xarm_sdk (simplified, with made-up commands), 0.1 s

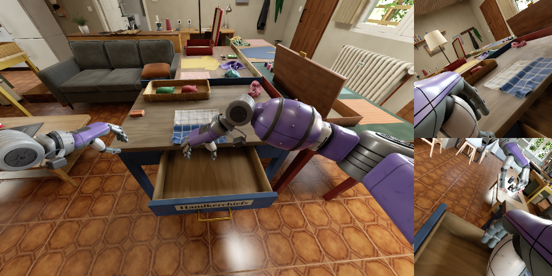R 482 -9 874, 1 3 -100, 17 98 3, 72, tips 15 3 124, 21 90 126, 4 90 125, -12 91 122. L 532 267 906, 26 -27 -93, -85 38 -35, 26, tips 15 -26 124, 21 -67 126, 4 -68 125, -13 -68 122. Base. Head -5 45. Camera 182 -7 1265, 70 -6 -71, -9 -100 0
right.set_servo_cartesian([481.8, -8.7, 874.1, 178.3, 0.6, 170.1])
right.set_gripper_position(641)
right.move_thumb(15.1, 2.9, 124.2)
right.move_index(20.9, 90.2, 125.5)
right.move_middle(4.2, 90.4, 125.1)
right.move_ring(-12.1, 90.7, 122.0)
left.set_servo_cartesian([532.4, 267.1, 905.8, -159.1, -7.4, -116.8])
left.set_gripper_position(232)
left.move_thumb(14.5, -26.5, 124.4)
left.move_index(21.2, -67.4, 125.6)
left.move_middle(4.0, -67.8, 124.8)
left.move_ring(-12.7, -67.6, 121.6)
base.move(0.0, 0.0, 0.0)
head.move(-5.0, 45.0)

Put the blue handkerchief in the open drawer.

right.set_servo_cartesian([491.9, -9.8, 877.4, 180.1, -0.1, 175.5])
right.set_gripper_position(638)
right.move_thumb(15.2, 3.5, 124.2)
right.move_index(21.1, 89.6, 125.5)
right.move_middle(4.2, 90.0, 125.1)
right.move_ring(-12.1, 90.8, 122.0)
left.set_servo_cartesian([534.8, 270.4, 906.8, -159.9, -7.8, -117.5])
left.move_thumb(15.2, -25.8, 124.4)
left.move_middle(3.9, -68.4, 125.1)
left.move_ring(-12.7, -67.3, 122.0)
head.move(-5.0, 45.2)
